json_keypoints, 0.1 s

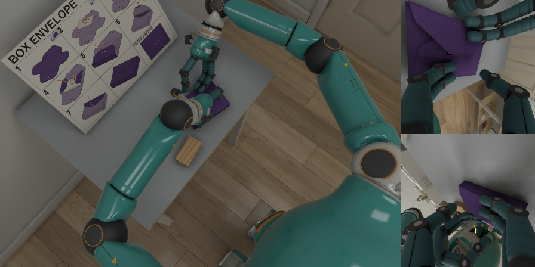R 566 -158 857, -29 71 -63, -23 -70 -68, 38, tips 0 -29 146, 12 26 146, -12 26 146. L 488 -160 853, 4 -57 -82, 2 -82 57, 41, tips 0 29 145, 12 -28 147, -12 -30 147. Base. Camera 258 115 1748, 21 -21 -96, -70 -71 0
{"right": {"points": [601.4, -243.9, 932.9, 572.8, -138.0, 876.4, 559.4, -178.3, 837.2], "thumb": [0.0, -28.5, 145.7], "index": [11.5, 26.3, 146.1], "middle": [-11.5, 26.3, 146.3]}, "left": {"points": [482.5, -92.1, 951.1, 488.1, -185.3, 869.8, 487.2, -135.5, 835.3], "thumb": [0.0, 29.0, 145.4], "index": [11.5, -27.5, 146.8], "middle": [-11.5, -29.8, 147.1]}, "base": [0.0, 0.0, 0.000]}

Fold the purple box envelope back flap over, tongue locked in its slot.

{"right": {"points": [591.2, -242.6, 933.3, 568.7, -135.7, 874.4, 558.2, -180.2, 831.2], "thumb": [0.0, -28.9, 146.0], "index": [11.5, 30.3, 147.1], "middle": [-11.5, 32.0, 147.3]}, "left": {"points": [483.2, -91.3, 945.3, 488.8, -187.7, 866.1, 487.6, -131.0, 827.0], "thumb": [0.0, 28.9, 145.0], "index": [11.5, -27.3, 146.8], "middle": [-11.5, -45.3, 149.1]}}
